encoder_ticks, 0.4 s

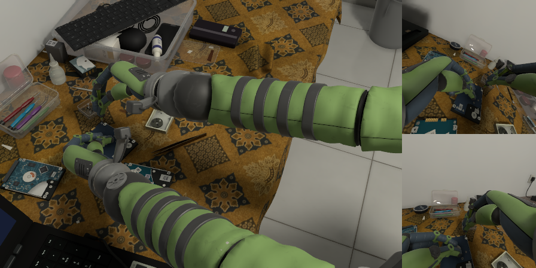R joints -47 91 -74 57 11 14 84, 933 18 801, 57 16 -81, 71 -60 38, 0, tips 14 38 146, 22 47 143, 5 52 144. L joints 10 67 21 63 52 5 -32, 914 59 759, 23 -79 -57, -95 -30 4, 0, tips 15 -32 146, 22 -51 144, 0 -33 81. Torso joints 312. Camera 531 489 1453, 24 -58 -78, -92 -38 0
1509,3079,1209,2697,2172,2204,3004,0,14,38,146,22,47,143,5,52,144,2163,2811,2282,2760,2641,2107,1683,0,15,-32,146,22,-51,144,0,-33,81,312

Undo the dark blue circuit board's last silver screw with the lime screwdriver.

1510,3082,1208,2695,2173,2203,3005,0,16,55,144,21,42,141,5,37,135,2165,2815,2285,2759,2639,2105,1679,0,11,-30,145,21,-51,144,0,-34,81,312
